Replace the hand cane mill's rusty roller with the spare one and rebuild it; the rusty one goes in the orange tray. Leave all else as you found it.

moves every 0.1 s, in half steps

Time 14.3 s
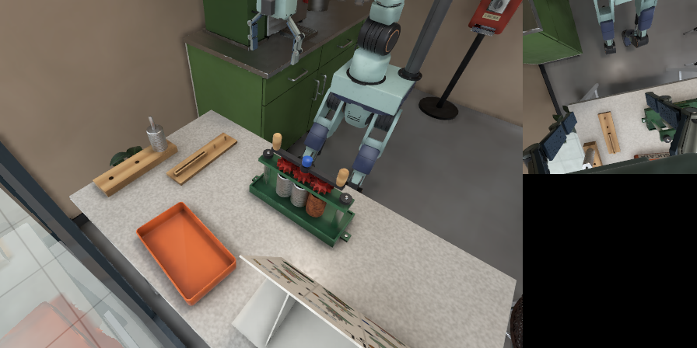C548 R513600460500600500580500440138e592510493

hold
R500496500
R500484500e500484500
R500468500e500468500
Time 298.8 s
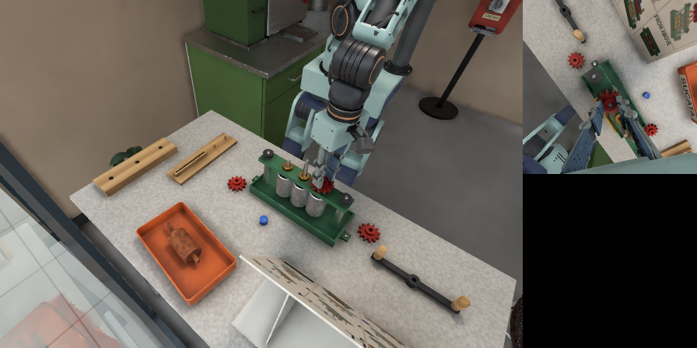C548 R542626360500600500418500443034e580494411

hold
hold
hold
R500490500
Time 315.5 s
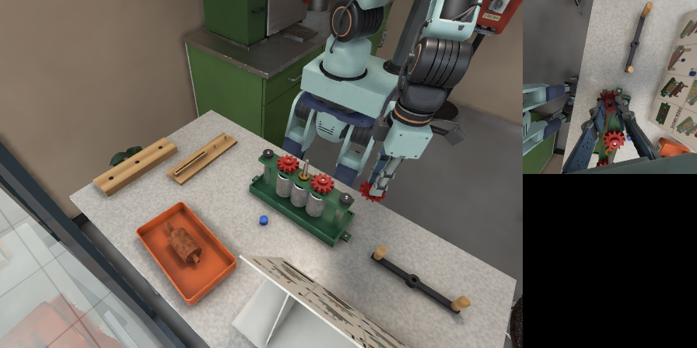C548 R569621351500600499483499401023e586492416

R432420532
R422428536
R413444541
R407460543
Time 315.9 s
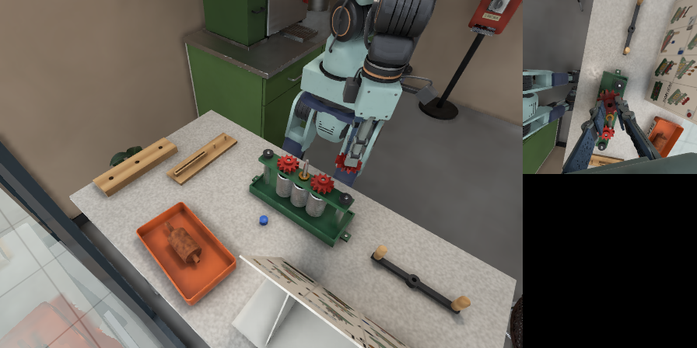C548 R550604360500600499483499401023e576485429

R404482546
R407506543
R435528529
R461542516501498501500
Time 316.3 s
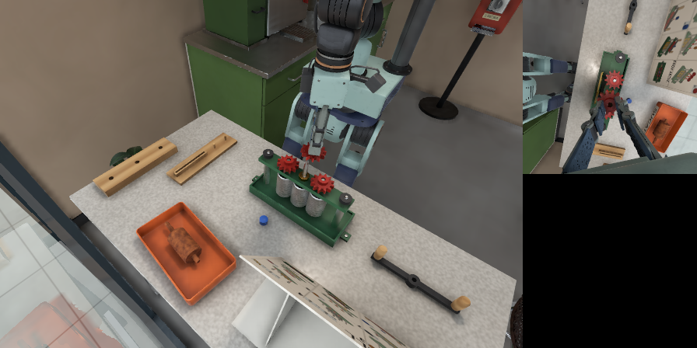C548 R533607368500600499483500401023e570485431

R484530506
hold
hold
hold
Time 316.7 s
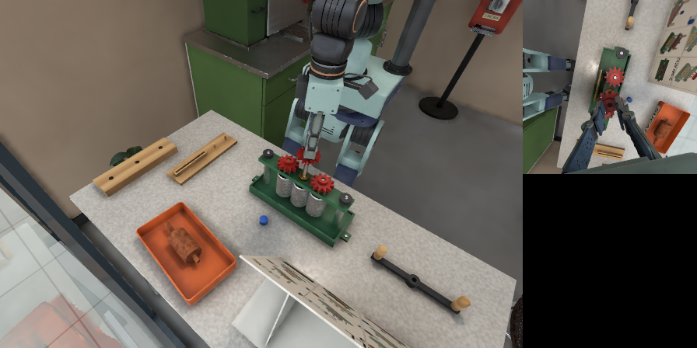C548 R532609369500600500484500401023e570486428

R500504500
R500508500
R500514500
R500518500
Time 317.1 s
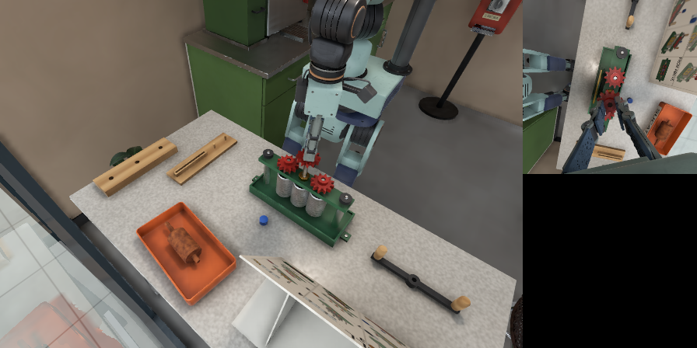C548 R532611369500600500484500401023e570486426

R500512500
hold
hold
R500516500
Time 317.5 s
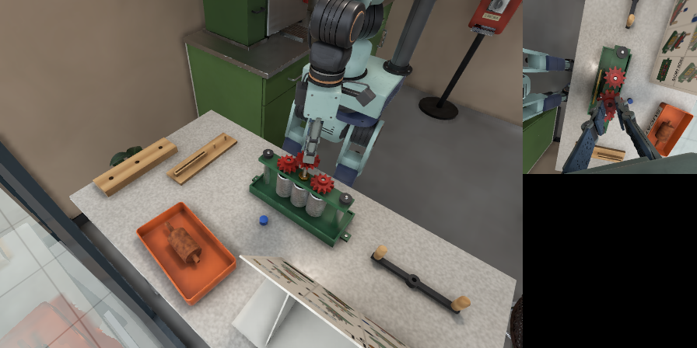C548 R532613369500600500484500401023e570486425

R500534500
R500544500
R501544501
R501538501e505516466
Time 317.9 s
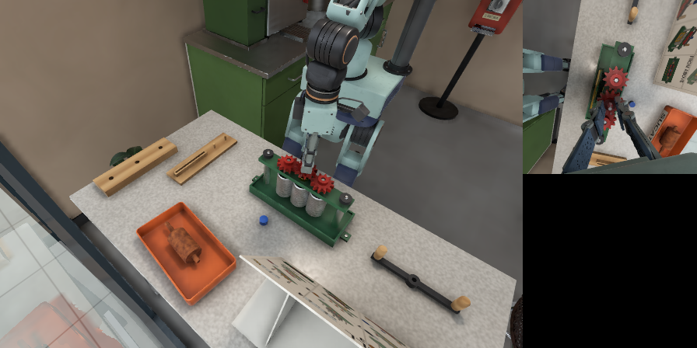C548 R532623369500600500484500401023e570489418

R500528500
R500514500
R501504501
hold
hold
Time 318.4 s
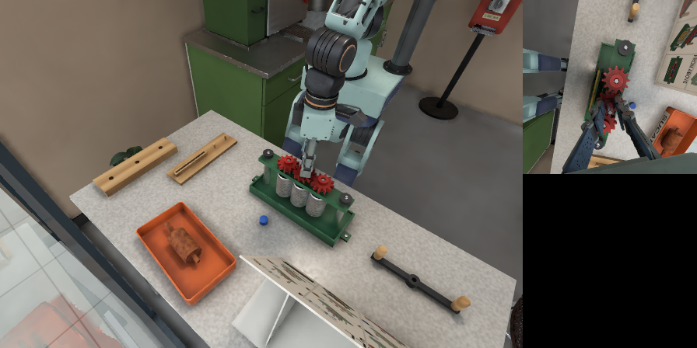C548 R532625369500600499484499401023e571491415

R501504501501500499519
hold
hold
hold
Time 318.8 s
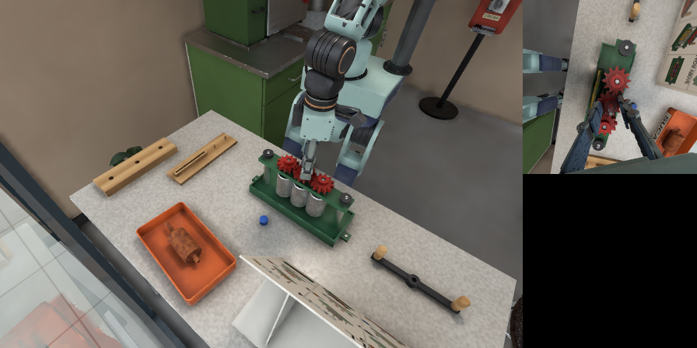C548 R532626369500600500484500401041e571491415

hold
hold
R500488500
R500466500
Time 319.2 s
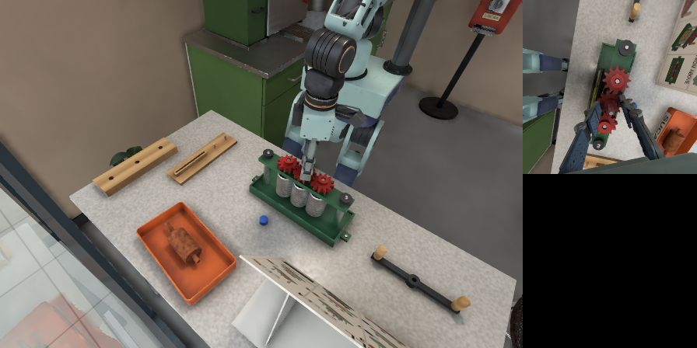C548 R532625369500600500484500401042e571491415

R500448500
R500442500
R509450492500504500506
R522466480500512500500
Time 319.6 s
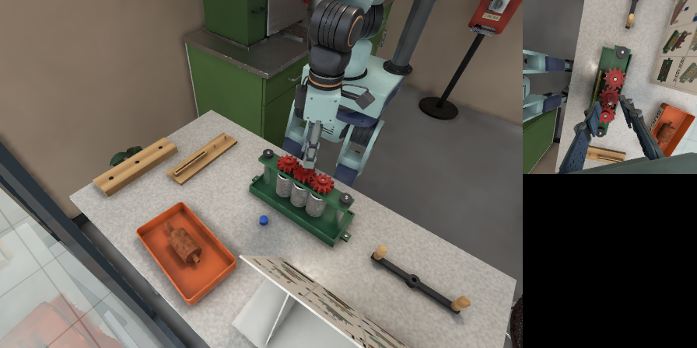C548 R532614369500600500483500401042e571487424

R544488463500518500500
R565508444500518500500
R579524432500518500500
R582534429500516500500
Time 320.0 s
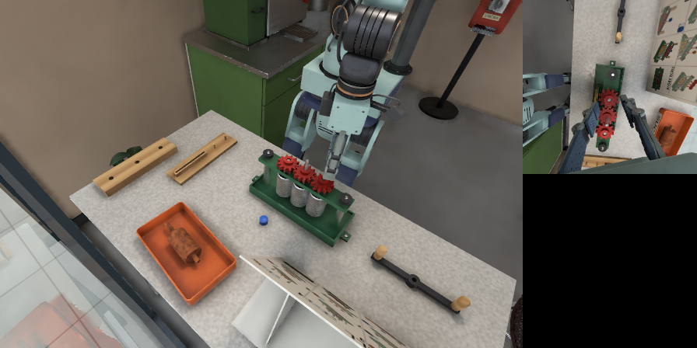C548 R545614357500600500470500405048e577489419

R579538432500514500500
R577542433499514499500
R577544433499514499500e550546447
R577546433499512499500
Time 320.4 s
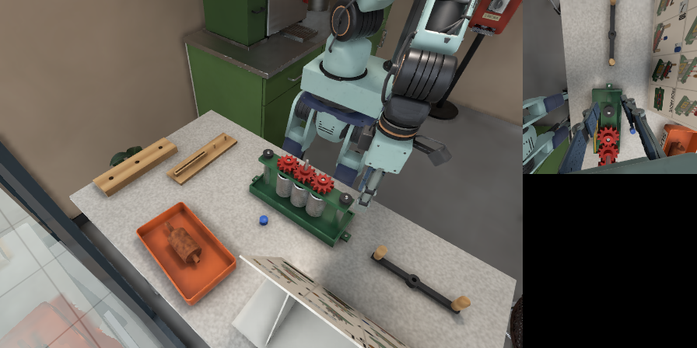C548 R563623342500600501459500409048e588499407

R576548435499512499500
R571550436497514500500
R571554436497514500500
R573556437499512499500
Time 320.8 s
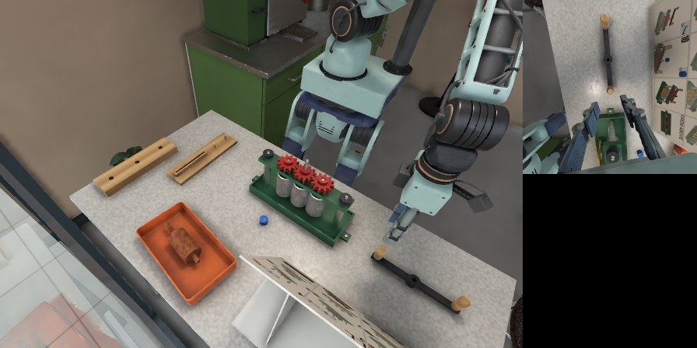C548 R577633330500600501451500413048e597511396

R571558439499514499500
R567562440497516500500
R558562451497516500500
R540558464497514500500
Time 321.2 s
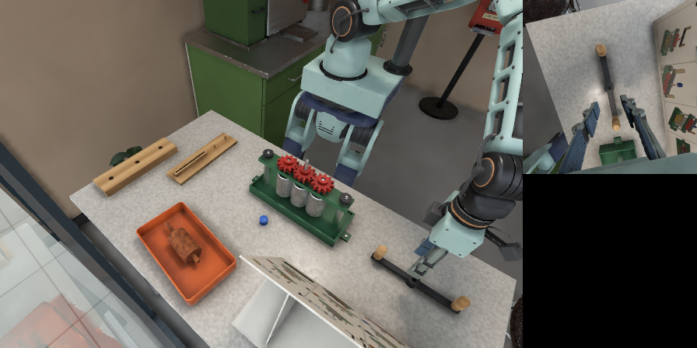C548 R593648316499600501441500419048e604527387

R519542480497510500500
R506518492
R500502497497502497500
hold
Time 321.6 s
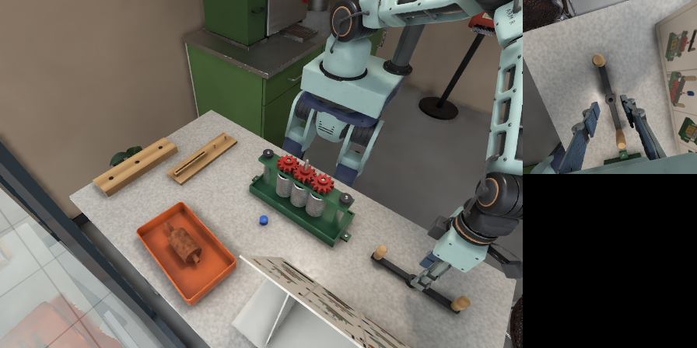C548 R596653314500600500437500422048e606532385

R499498501500500500500
hold
R500500500
R497510500
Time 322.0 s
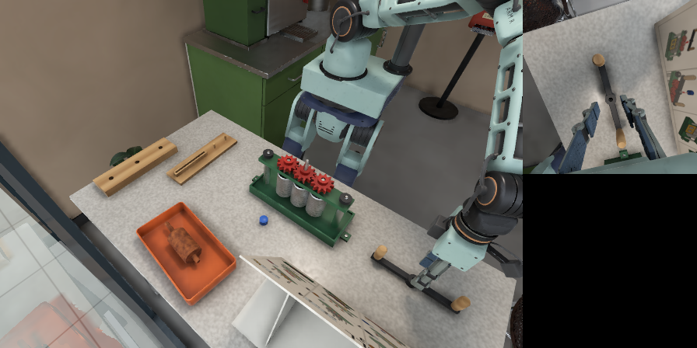C548 R596653314500600500437500423048e606532385

R497526500
R499536501
R500540500
R500532500
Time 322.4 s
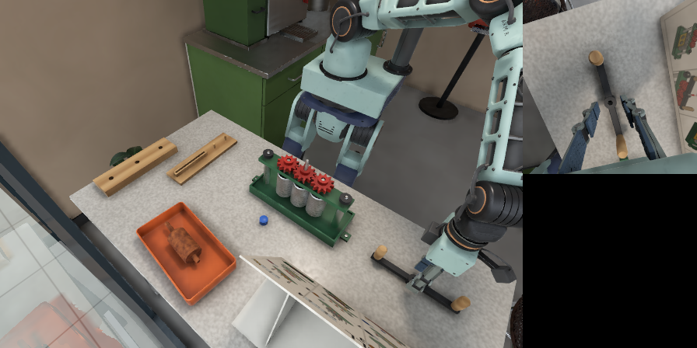C548 R596659314500600500437500422048e605536383

R500520500
hold
R500502500
R500500500500500500460
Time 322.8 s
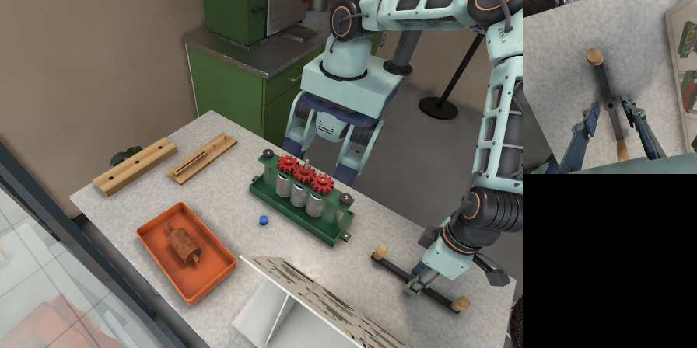C548 R596663314500600500437500423048e605538382

R500500500500500500460
R500500500500500500460
R500500500500500500460
R500500500500500500469
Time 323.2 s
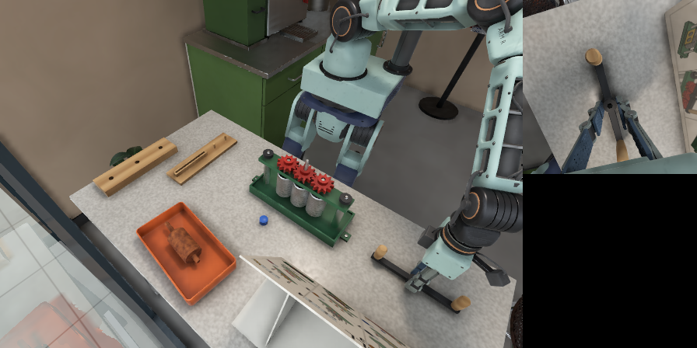C548 R596663314500600500437500423029e605538382

hold
hold
hold
R500492500
R500478500
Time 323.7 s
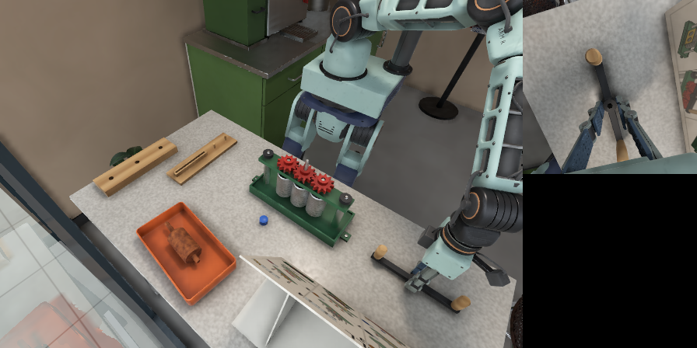C548 R596662314500600500437500423028e605538382

R497446503
R493418507
R484398515e497436535
R476394521500498500500e494432541
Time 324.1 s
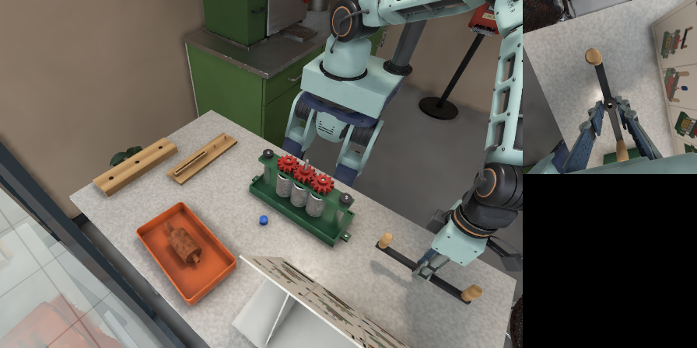C548 R594647315500600500437500423028e605527388

R466398531
R454408539
R445418547
R439426555
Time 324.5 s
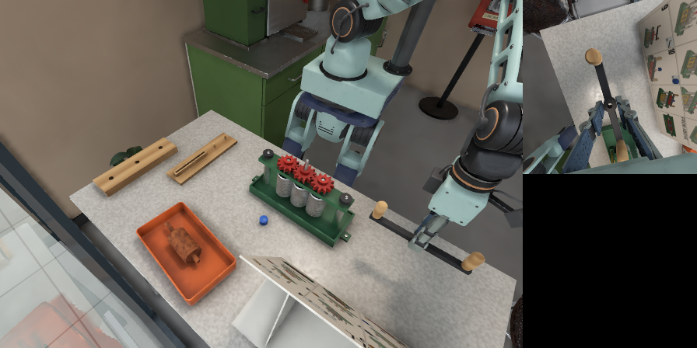C548 R586628322500600499437499422028e600511398

R432436559
R427446563
R424454565
R423462567
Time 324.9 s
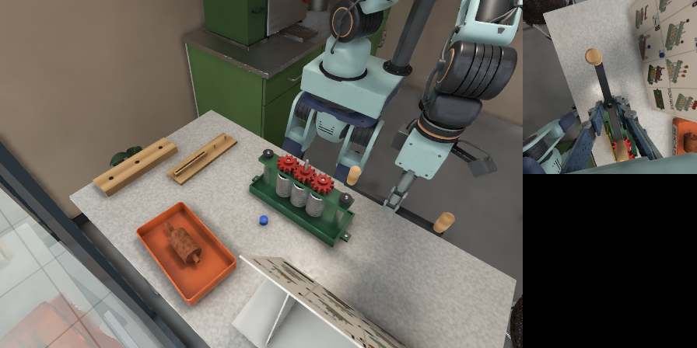C548 R569614337500600499437499422028e592498410

R419470568
R417476569
R418482571e466472536
R417488572
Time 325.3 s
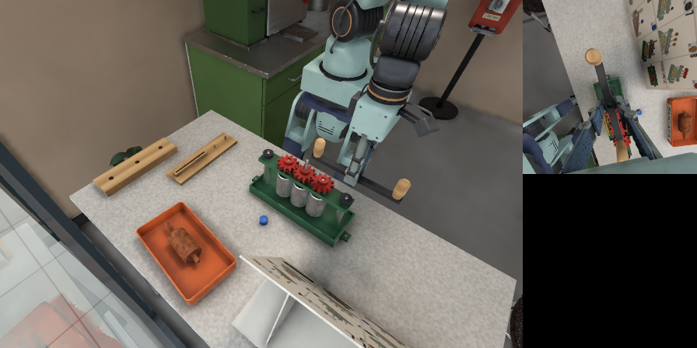C548 R554609350500600499438499422028e583490419

R417496569501498501500
R417504569
R435514556
R454520539
